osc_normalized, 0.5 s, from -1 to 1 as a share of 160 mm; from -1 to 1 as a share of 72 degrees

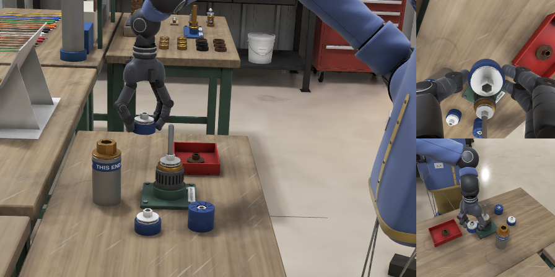R 798 15 163, 1 0 -100, -79 -61 0, 53, tips 0 -38 176, 15 37 178, -15 38 178. Camera 491 1727 750, 7 -94 -34, -99 -9 5

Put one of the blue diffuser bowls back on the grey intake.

[-0.322, 0.386, 0.446, 0.000, 0.000, 0.000, 0.49, 0.000, 0.000, 0.000, 0.000, 0.000, 0.000, 0.000, 0.000, 0.000]
